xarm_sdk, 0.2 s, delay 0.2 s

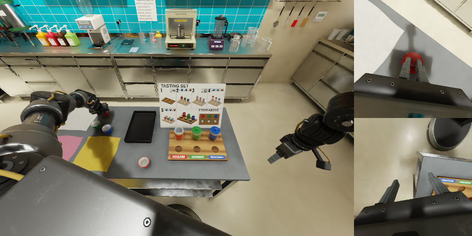R 485 -310 193, 0 0 -100, -63 77 0, 76. L 547 767 26, 37 32 -87, 67 -75 1, 15. Base. Head 20 49. Camera 124 27 705, 62 23 -75, 34 -94 0
right.set_servo_cartesian([484.6, -310.1, 192.7, 179.9, 0.2, -140.6])
right.set_gripper_position(591)
left.set_servo_cartesian([547.3, 767.3, 26.5, 179.6, -29.5, 41.9])
left.set_gripper_position(114)
base.move(0.0, 0.0, 0.0)
head.move(20.0, 48.8)

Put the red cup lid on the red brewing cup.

right.set_servo_cartesian([484.7, -310.0, 192.7, 179.9, 0.2, -140.6])
left.set_servo_cartesian([548.7, 766.8, 29.7, 179.6, -29.5, 41.8])
left.set_gripper_position(96)
